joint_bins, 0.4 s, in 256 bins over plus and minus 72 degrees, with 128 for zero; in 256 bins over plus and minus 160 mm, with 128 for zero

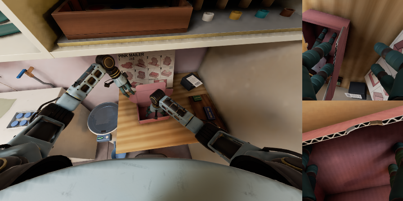R joints 27 6 -51 75 25 -89 -41, 429 -35 875, 0 0 -100, 7 100 0, 112, tips 19 -66 131, 19 66 132, -19 66 131, -19 -65 131. L joints 46 31 -43 83 68 -93 -123, 513 142 1044, -4 -34 -94, 92 36 -17, 60, tips 19 38 131, 19 -38 131, -19 -38 131, -19 38 131. Torso joints 871. Base. Head 0 58. Camera 113 0 1557, 53 0 -85, 0 -100 0

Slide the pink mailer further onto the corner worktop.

127 129 128 132 127 127 129 255 128 128 128 128 127 128 128 128 128 128 128 128 127 130 128 132 128 128 130 137 128 128 128 128 128 128 128 128 128 128 128 128 128 139 126 130 128 128
